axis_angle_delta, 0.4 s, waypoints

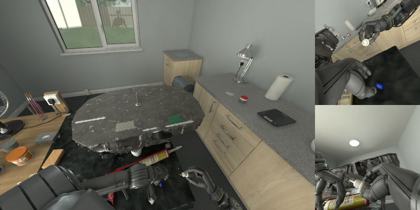R 403 36 1001, -18 96 -20, 69 27 67, 18, tips 13 23 104, 20 54 105, 5 54 105, -9 36 47, -18 35 43. L 327 142 964, 0 -1 -100, -93 38 0, 30, tips 13 -18 104, 20 -60 106, 5 -61 105, -8 -34 56, -18 -33 50. Camera 126 44 1601, 68 40 -62, 51 -86 0

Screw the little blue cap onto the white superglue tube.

right position: 0.0 0.0 0.0; gripper: 0.4; thumb: 0.1 1.4 -0.4; index: -0.1 -0.6 -0.2; middle: 0.0 -0.7 -0.3; ring: 0.0 0.0 0.0; little: 0.0 0.0 0.0
left position: -0.2 -0.1 -4.7; rotation: 0.98 0.03 0.22 0.6; gripper: 3.0; thumb: 0.0 0.1 0.0; index: 0.0 0.0 0.0; middle: 0.0 0.0 0.0; ring: 0.0 0.0 0.0; little: -0.1 0.0 0.0
